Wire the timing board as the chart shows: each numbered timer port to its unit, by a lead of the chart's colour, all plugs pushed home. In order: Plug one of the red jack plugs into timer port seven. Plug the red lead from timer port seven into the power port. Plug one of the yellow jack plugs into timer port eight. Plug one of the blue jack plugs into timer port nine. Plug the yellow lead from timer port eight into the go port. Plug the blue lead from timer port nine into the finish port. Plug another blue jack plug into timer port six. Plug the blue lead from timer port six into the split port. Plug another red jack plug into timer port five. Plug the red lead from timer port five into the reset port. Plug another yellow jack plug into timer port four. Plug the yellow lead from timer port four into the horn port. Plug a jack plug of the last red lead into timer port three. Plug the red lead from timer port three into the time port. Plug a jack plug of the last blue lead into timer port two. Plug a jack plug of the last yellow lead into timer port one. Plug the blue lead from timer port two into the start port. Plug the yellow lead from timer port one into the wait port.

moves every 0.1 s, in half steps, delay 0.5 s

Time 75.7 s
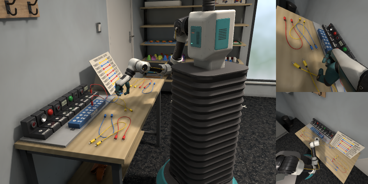C520 R473624578497600493417494444011t517529606i517566608m506543574r490540566l479539560e563593632

R502508499
hold
hold
hold
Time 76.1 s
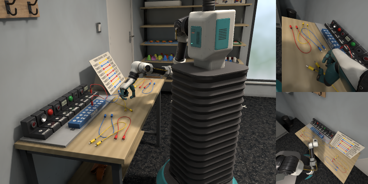C520 R482628571510598481413499450011t517529606i517566608m506543574r490540566l479539560e568595627

hold
R500498497
R498500497
hold
R500498497
hold
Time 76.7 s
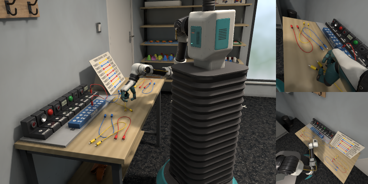C520 R483631570511597480413500450011t517529606i517566608m506543574r490540566l479539560e569595627

hold
R504506495
R505518491
R507532487499502498500
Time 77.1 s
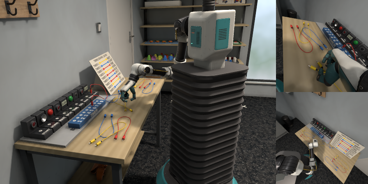C520 R482631570511597480413500450011t517529606i517566608m506543574r490540566l479539560e569595626

R508542484
R508544484
R506538488498500501500
R504530495
R502522499
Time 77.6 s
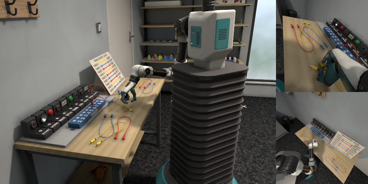C520 R483635569512597480413500450011t517529606i517566608m506543574r490540566l479539560e571597622

R500514500
R500508500
hold
hold
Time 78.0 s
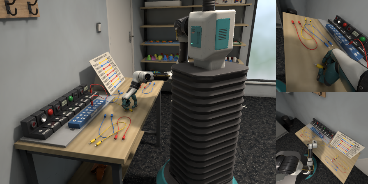C520 R484644566512597479413500451011t517529606i517566608m506543574r490540566l479539560e574598617

hold
Rt500505500i500496501
hold
R503504500502502496500i500496500
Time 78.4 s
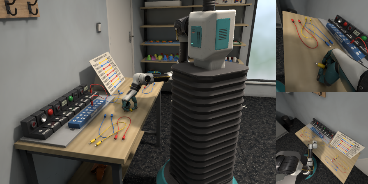C520 R484645566511597478413499450011t517529606i518565607m506543574r490540566l479539560e574598617

Ri500495500
Ri501495500
Rt501497500i501495500
Rt500499499i500499499
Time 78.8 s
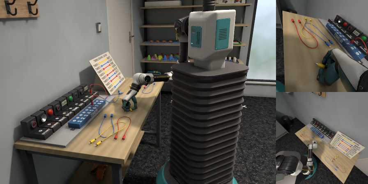C520 R484645566511597478413498450006t517532606i518562608m506543574r490540566l479539560e574598617

Rt500503498i500497498m500500498r500500498l500500498
Rt501508497i501496497m500500497r500500497
Rt501508497i501495497m500500497l501500497
Rt501508497i501493497m500500497r500500497
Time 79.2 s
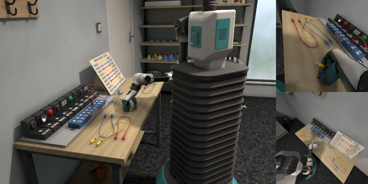C520 R484646567511597479413500451003t517532607i519558608m506543574r490540566l479539560e574598617

Rm500500497r500500497l501501498
Rm500500497l500500498
Rm500500497r500500497l500500498
Rm500500497l500500498
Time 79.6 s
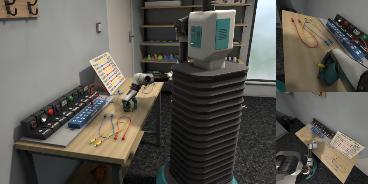C520 R484646567511597479413500451001t518534605i519557607m506544572r490540564l478539558e574598617

hold
R503500498m500500497r500501497l500501498
R510500497
R521500494m500500497l500501498
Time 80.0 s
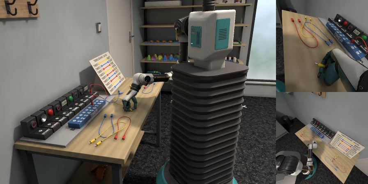C520 R484646567512597479413500451001t518535606i518557608m506544568r490540561l479540555e574598617

R528500491m500501498r499501499
R530498490
R525498491
R516498495t501503499i501496498
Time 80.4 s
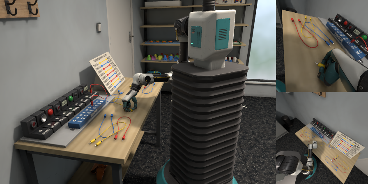C520 R485646566512597479413500451001t518535605i518557608m506544565r491541557l479541553e575599616

R508500497t500501500i500499500m500499500r501500500
Rt500498500i500502500
Rt500496502i500504500
Rt500492502i499508500m500500503r500499502l500499501
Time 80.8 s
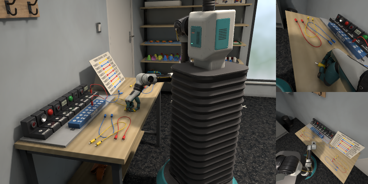C520 R491646565512597479413500451001t518535605i518557608m506545563r490542556l478541552e581599614

Rt500492502i499508500m500500506r500497503l501497503
Rt500492502i499507500m500499507r499499506l500498505
Rt499495500i499501500m500500506l500500504
R502500499497500500500i500499500m500500505r500500503l500500503
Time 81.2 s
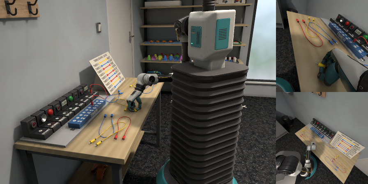C520 R492646565512597479413500451003t518534606i518559608m506544563r491542557l478541551e581598614

R502500499493500498500r500500502
R500498500487500493500t499500500m500500502r500500503l501500503
R500498500481500489500t500504499i501496498m500500499r500501501l500500501
R500498500481500489500t501507498i501493497m500500497r500501498l500501498
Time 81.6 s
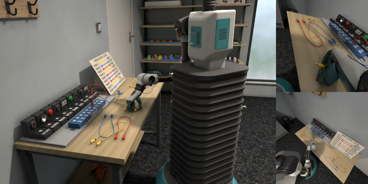C520 R491646565512597479413500451014t518527607i517568608m506543570r490540561l479539555e581598614

R499498498484500492500t501508498i501493497r500500497l501500497
R499498498489500496500t500500501i499503501m500500502r500500502l500500502
R500502497i499505503m500500502r500500502l500500502
R500502497m500500502r500500502l500500502
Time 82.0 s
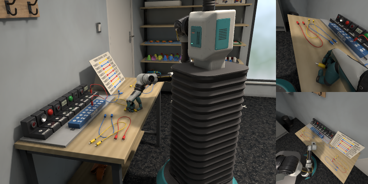C520 R492646564517594470413500451013t517526606i518565607m506543573r490540565l479539559e579597620

Rt500497502m500500502r500500501l500500501
Ri500502501
Rt500503502i500496501
Rt500503501
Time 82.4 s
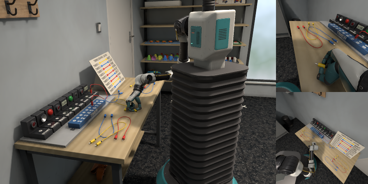C520 R492646564520591463413500451008t517531605i518564607m506543573r490540565l479539559e576596625

hold
Rt500503500i501495500
Ri501495500
Rt499503500i500495500
Rt499500499i500499499
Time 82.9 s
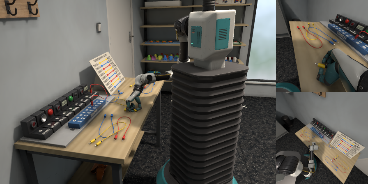C520 R492646564520591463413499451008t518531606i518563608m506543575r490540566l478539559e576596625

Rt500503498i501497498m500500498r500500499l501500499
R502504499t500506496i501494496m500500497r500500497l501500497
Rm500500497
Rt500507498i501493497m500500497r500500497l501500497
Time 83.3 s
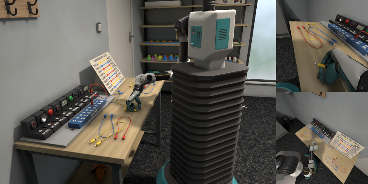C520 R492646564520591463413499451002t518533606i519558608m506543575r490540566l478539560e576596625

Rt500506498m500500497r500500497l501500498
Rm500500497l501500498
Rt500507497i501492497m500500497r500500497l500500498
hold
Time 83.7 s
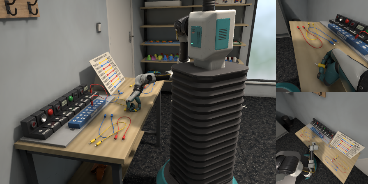C520 R492646564520591463413499451001t518534605i519557607m506543573r490540564l479539558e576596625

R502500499t501509496i502490496m500500497r499501497l500501498
R502490499t501515492i503485491m500500497
R502476499t502518490i504483489
R496458498501496502500t502517491i503484490m500501498r500501499l500501499
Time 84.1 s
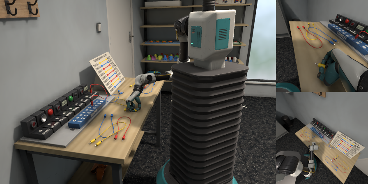C520 R492646564520591463413499451001t518535605i519557607m507543569r491540561l480539555e576596625

R490446500502494506500t501513494i502488493m500501498r500501498
R483446501503488510500t501509496i502491496m500501498l500501498
R476452501504482515500r500501499
R467462503505478519500r500502499l500501499
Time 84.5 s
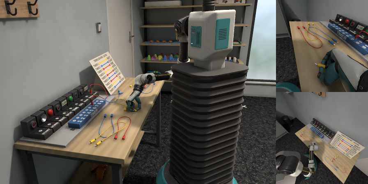C520 R492645564521591463413500451000t518535606i519556608m507543566r490541558l479540553e576596625

R462474504504476522500
R460480503507474525500
R461482505507474525500t501510495i501490494
R459480506505474526500t501509495
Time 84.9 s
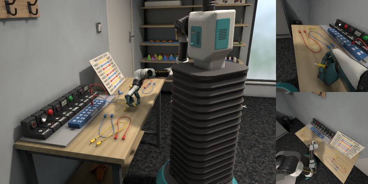C520 R489635565518592466416496445001t518535606i520556608m507545563r490542556l478541551e571594631

R461480505505476526500t501510495
R461482505506476528500i500491495
R459482506506476531500t501511494i500489493
R461482505506478531500t501510495i499490494
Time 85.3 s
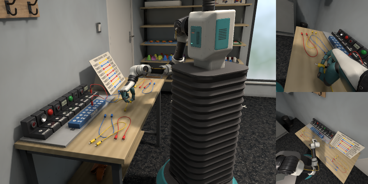C520 R482630566509595471428487432001t518534606i520556608m507545562r490543555l478542550e565592633

R459482506508480530500t502512494i500488493
R461482505508480530500t502509495i501491495
R460482508508478530500
R462482506506480531500
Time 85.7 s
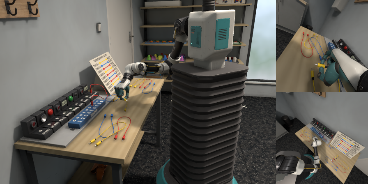C520 R471626568492597476448476418001t518534606i521556608m507545562r490543555l478542550e555589637

R459484506507482532500
R459484506509482531500
R460484508509482531500
R460484508508484534500
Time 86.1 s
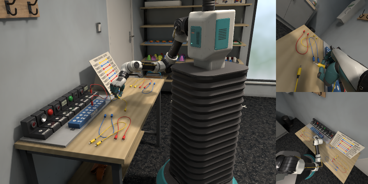C520 R461623569475594479468471410001t519534606i519556608m507545562r490543555l478542550e550587638

R462486506508486534500
R461484505508486534500
R459484506510486533500
R458486507510488533500
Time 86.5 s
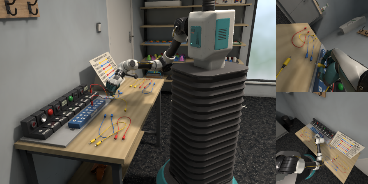C520 R452619571456588479488471405001t519534606i520556608m507545562r490543555l478542550e545585638

R460488508510488533500
R462486506511488534500
R462486506511490534500
R461492505510492533500
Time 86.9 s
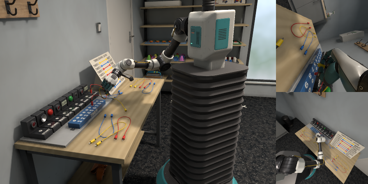C520 R442616573438576478505477403001t519534606i520556608m507545562r490543555l478542550e541584638

R464498505510494530500
R472504504508494524500
R482510503506496518500
R491512502503498510500
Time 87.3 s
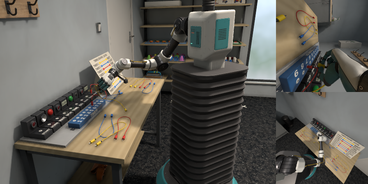C520 R434614575425562478517486403001t519534606i520556608m507545562r490543555l478542550e538583636

R497512500501500504500
R502506499501500502500
hold
hold
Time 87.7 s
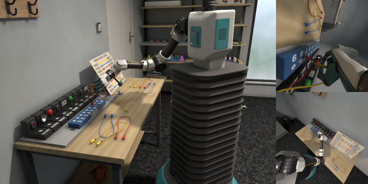C520 R425614576414545477525498403001t519534606i520556608m507545562r490543555l478542550e535584633

hold
hold
hold
R504496499
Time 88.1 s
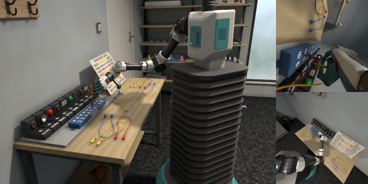C520 R423616576412542477525500403001t519534606i520556608m507545562r490543555l478542550e535584632

hold
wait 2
R502506499497500500500
R500518500494500499500
R499532498492500499500
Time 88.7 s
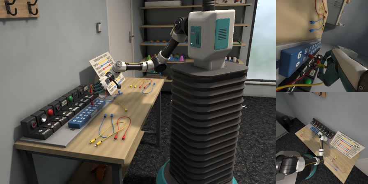C520 R424616576412542477525500403001t519534606i520556608m507545562r490543555l478542550e535584632

R499536498490500497500
R499528498
R500516497t500509496
R503506498
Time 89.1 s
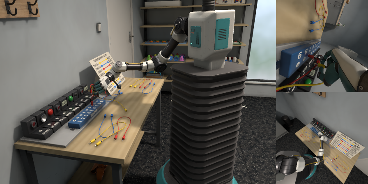C520 R424618576413542476525499403001t519534606i520556608m507545562r490543555l478542550e535584632

hold
hold
hold
R503498500
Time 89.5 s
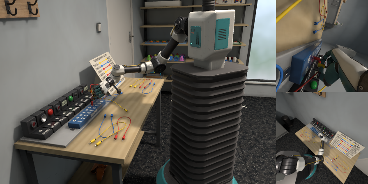C520 R423625576413542474525493403001t519534606i520556608m507545562r490543555l478542550e533585629

R503500500
R503504498
R503506498
R503506498
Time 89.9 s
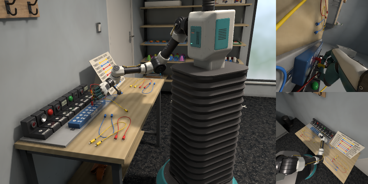C520 R423625576413542474525493403001t518534606i520556608m507545562r490543555l478542550e533585629

R503504500
R503504500
R503500500500500500500t501510495i500490494
Rt501512494i501488493
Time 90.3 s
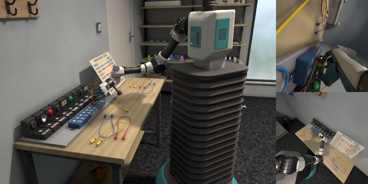C520 R424627576413542474525494403001t518534606i520556608m507545562r490543555l478542550e533585628

Rt502514492i502486492
Rt501510495i502490495
R502498499t501511494i502489494
R503504500t502515492i503486491
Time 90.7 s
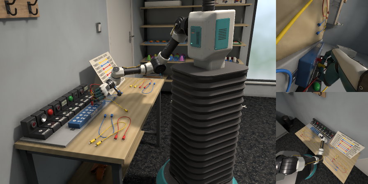C520 R424628576413542474525493404001t518534606i520556608m507545562r490543555l478542550e533585628

R504508502t502513493i503487492
R504514505t502515492i503486491
R505520506t503517490i504484489
R502522506t503519489i504482488
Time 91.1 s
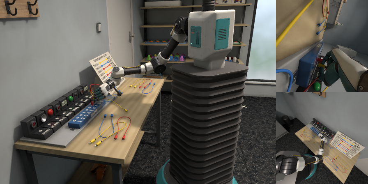C520 R424628576413542474525493404001t517534606i519556608m507545562r490543555l478542550e533585628

R502524506t504521487i505480486
R505522506t505521487i505479485
hold
hold
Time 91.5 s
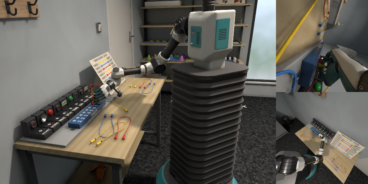C520 R424630577413542474526493404000t516535606i518556608m507545562r490543555l478542550e533585628

hold
R502508503500500500500
R502504503
R503500500
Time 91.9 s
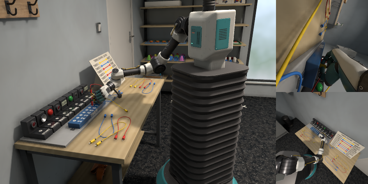C520 R424631577413542474526493404000t515536605i518557608m507545562r490543555l478542550e532585627

R502496499
Rt504515492i503485490m500500503r500499502l500499501
Rt503503497i501498496m500499506r500498506l501499503
Rt501494500i499508499m500501508r500497509l501498506
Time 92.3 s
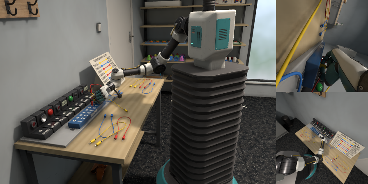C520 R424631577413541473526492404000t515536606i518557608m507545562r490543555l478542550e532585627

Rt501492501i498509500m500499509
Rt501491502i498509500m500500506r500499505
Rt500496501i499503500l500500502
hold
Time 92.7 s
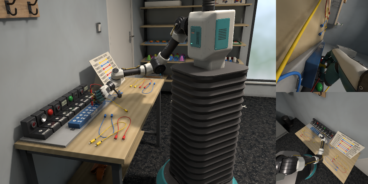C520 R424631577413542474526492404000t516536606i519557608m507545564r490543556l478542551e533586627

R503494498t500501499l500500502
R506488501t500501500i500499500
R510480503
R518466504l500499501
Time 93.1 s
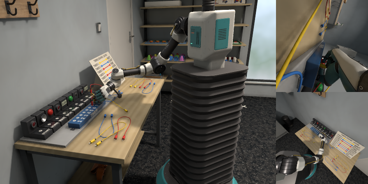C520 R424631577413542474525493404013t517527607i517567608m507544574r490540565l479540557e533586627

R524454505
R522454503
R517462502
R511478501
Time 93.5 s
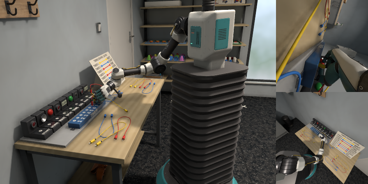C520 R424630577413542474526493404012t517528606i517566607m507544574r490540566l479540559e533586628

hold
hold
R500496497
hold
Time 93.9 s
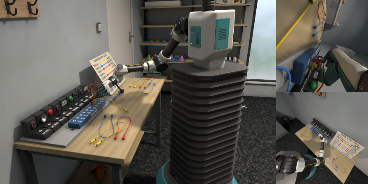C520 R429621578413542474525493404012t517528607i517566607m507544574r490540566l478539559e538583636

hold
hold
R504486499
R508474501
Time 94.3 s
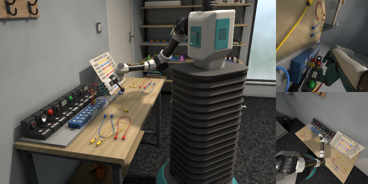C520 R429621578413542474526493404012t517528607i517566607m507544574r490540566l478539559e538583637

R523462507
R543458513
R561460517
R567468519
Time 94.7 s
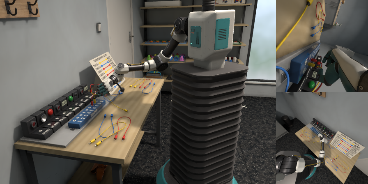C520 R429621578413542474526493404012t517528607i517566607m507544574r490540566l478539559e538583637

R557478512
R538484506
R518490501
hold
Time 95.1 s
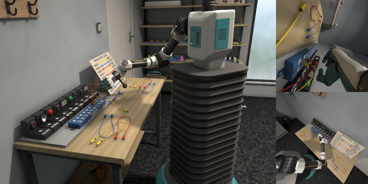C520 R437612581413542474525493404012t517528607i517566607m507544574r490540566l478539559e544576649

hold
hold
hold
hold
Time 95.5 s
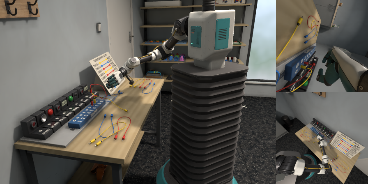C520 R446609584413542474526493404012t517528607i517566607m507544574r490540566l478539559e547568658

R499498496
hold
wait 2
Rt500499501i500501502
Rt501493509i498509511
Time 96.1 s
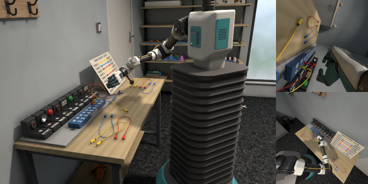C520 R446609583413542474526493404012t517528607i517566607m507544574r490540566l478539559e547567659

Rt501480517i497524517
Rt501468515i498532513
Rt498469507i500525505
hold
Rt497491499i501507499
Rt498496499
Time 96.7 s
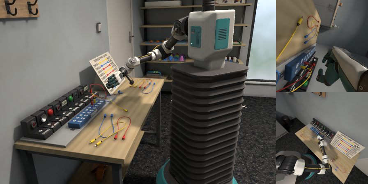C520 R446609583413542474526493404015t518526609i517569612m507544574r490540566l478539559e547567658

hold
hold
R502498499502498499500t500515501i499489501
R502498503504494495500t500516501i499488501
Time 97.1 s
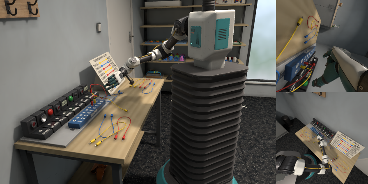C520 R446609583413542474526493404066t517492624i515602625m507544574r490540566l478539559e547567658

R503500508508486491500t500514501i500487501
R503502510512480486500t500512500i500489500
R502502516515476483500t500513500i500489500
R503502518515474481500t500513500i500490500
R505504519517472479500t500511500i500489500
